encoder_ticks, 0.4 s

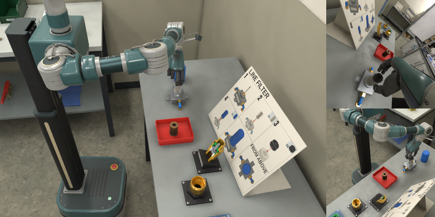R joints 95 -6 -103 73 -90 114 -16, 504 90 119, -1 0 -100, 4 -100 0, 40, tips 15 20 125, 24 74 126, 6 74 125, -10 40 66, -22 39 60. Torso joints 729. Base. Camera 425 -958 968, 1 71 -70, 100 0 1
3134,1978,874,2876,1023,3348,1866,40,15,20,125,24,74,126,6,74,125,-10,40,66,-22,39,60,729,0,0,2048

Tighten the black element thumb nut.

3175,2104,852,3174,764,3150,1447,40,15,20,125,24,75,125,6,74,125,-10,40,66,-21,39,60,730,0,0,2048
